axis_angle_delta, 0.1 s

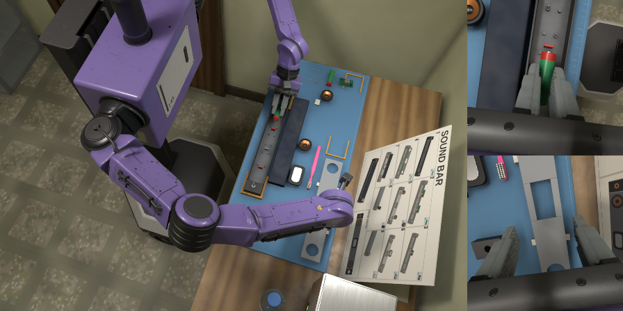R 599 -157 94, 0 28 -96, 100 0 0, 68. L 384 144 65, 0 -48 -88, -100 1 0, 16. Base. Camera 486 -544 1160, -16 40 -90, 95 31 -2

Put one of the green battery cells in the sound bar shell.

right position: 0.0 0.0 0.0
left position: 0.0 -0.2 -0.2; rotation: 0.22 0.33 0.92 0.1; gripper: 0.0
base: 0.0 0.0 0.0
